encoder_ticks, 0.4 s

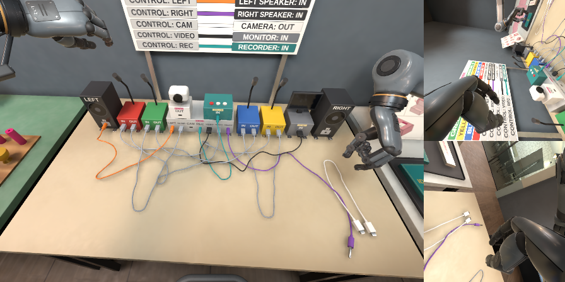R joints 55 89 -65 86 -63 115 -14, 406 -365 191, -8 45 -89, -96 -27 -5, 10, tips 17 28 123, 25 65 125, 6 44 74, -13 41 67. L joints 61 108 -60 110 -23 27 77, 591 263 406, 75 -5 -66, -19 94 -28, 11, tips 16 -27 124, 25 -65 125, 6 -44 75, -13 -40 66. Torso joints 629. Base. Head 0 50. Camera 127 0 599, 64 0 -77, 0 -100 0
2673,3065,1308,3027,1330,3360,1890,10,17,28,123,25,65,125,6,44,74,-13,41,67,2746,3277,1362,3296,1787,2354,2921,11,16,-27,124,25,-65,125,6,-44,75,-13,-40,66,629,0,0,2048,2047,2618

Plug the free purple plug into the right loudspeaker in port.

2787,3069,1146,3069,1235,3362,1726,10,16,28,123,25,65,125,6,44,74,-13,41,66,2743,3276,1363,3295,1790,2355,2917,11,17,-27,124,25,-65,125,6,-43,74,-13,-40,66,629,0,0,2048,2048,2618
